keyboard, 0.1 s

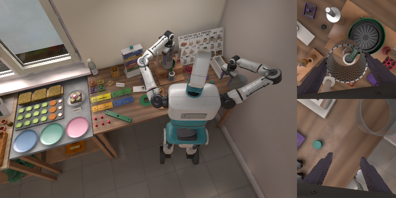R 605 1262 977, 0 100 0, 64 0 -77, 70. L 108 1144 1147, 0 100 -2, 57 2 82, 91. Base. Camera 1391, -5 84 54, 100 5 0

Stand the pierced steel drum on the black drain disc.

L> d5 f3 w20 x6
